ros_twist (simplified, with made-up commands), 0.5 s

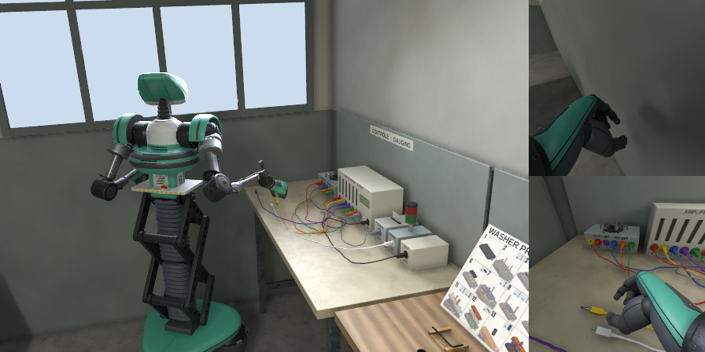R 292 -447 68, 52 27 -81, 46 -89 0, 14, tips 15 26 124, 15 67 125, 7 43 74, -10 40 66, -22 39 60. L 281 364 99, 57 15 -81, 27 -96 2, 13, tips 15 -27 125, 15 -66 125, 6 -43 74, -10 -40 66, -22 -39 60. Base. Camera -1747 -1132 850, 89 33 -30, 33 -94 -5

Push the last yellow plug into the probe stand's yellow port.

right_twist: {linear: {x: 0.016, y: 0.020, z: -0.042}, angular: {x: 0.00, y: 0.01, z: 0.04}}
right_gripper: {position: 0.014}
right_thumb: {thumb_x: 0.000, thumb_y: 0.000, thumb_z: 0.000}
right_index: {index_x: 0.000, index_y: 0.000, index_z: 0.000}
right_middle: {middle_x: 0.000, middle_y: 0.000, middle_z: 0.000}
right_ring: {ring_x: 0.000, ring_y: 0.000, ring_z: 0.000}
right_little: {little_x: 0.000, little_y: 0.000, little_z: 0.000}
left_twist: {linear: {x: 0.000, y: 0.000, z: 0.000}, angular: {x: 0.00, y: 0.00, z: 0.00}}
left_gripper: {position: 0.013}
left_thumb: {thumb_x: 0.000, thumb_y: 0.000, thumb_z: 0.000}
left_index: {index_x: 0.000, index_y: 0.000, index_z: 0.000}
left_middle: {middle_x: 0.000, middle_y: 0.000, middle_z: 0.000}
left_ring: {ring_x: 0.000, ring_y: 0.000, ring_z: 0.000}
left_little: {little_x: 0.000, little_y: 0.000, little_z: 0.000}
cmd_vel: {linear: {x: 0.000, y: 0.000}, angular: {z: 0.000}}
